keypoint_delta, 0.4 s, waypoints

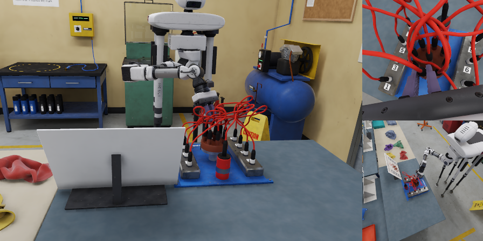R 156 415 1213, 36 81 -46, -79 0 -62, 16. Base. Camera 605, 1 33 94, 100 -4 0

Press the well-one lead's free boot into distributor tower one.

R501512502488500489513500508 B500500500
